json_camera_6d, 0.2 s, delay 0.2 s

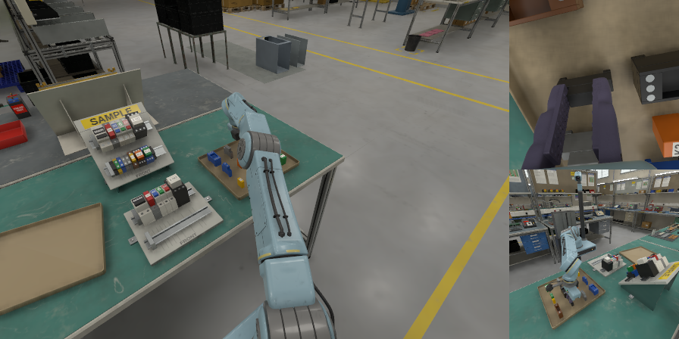R -39 -106 1048, 17 65 74, 64 50 -58, 21. Base. Camera 653, 0 -75 -66
{"arm": {"position": [-0.039, -0.106, 1.048], "rotation": [0.754, -0.568, 0.330, 0.636, 0.505, -0.584], "gripper": 0.021}, "base": [0.000, 0.000, 0.000]}

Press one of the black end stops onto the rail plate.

{"arm": {"position": [-0.052, -0.123, 1.000], "rotation": [0.754, -0.568, 0.329, 0.635, 0.505, -0.585], "gripper": 0.013}, "base": [0.000, 0.000, 0.000]}
